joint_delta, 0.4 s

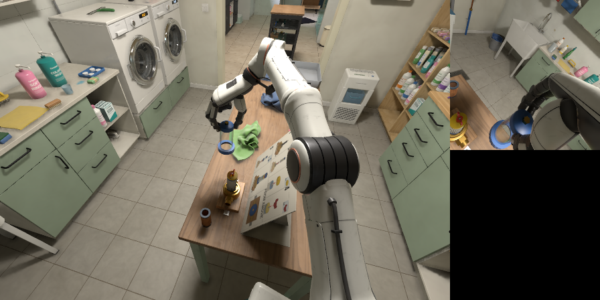R joints -33 50 40 3 107 -124, 571 489 317, 1 2 -100, -52 85 1, 46, tips 21 33 176, 34 99 178, 9 100 177, -14 60 80, -31 59 73. Torso joints 568. Camera 14 197 817, 62 33 -71, 47 -88 0

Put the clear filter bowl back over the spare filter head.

R498403639437595304485t502531492i498483496m500485495r499502499l501500500
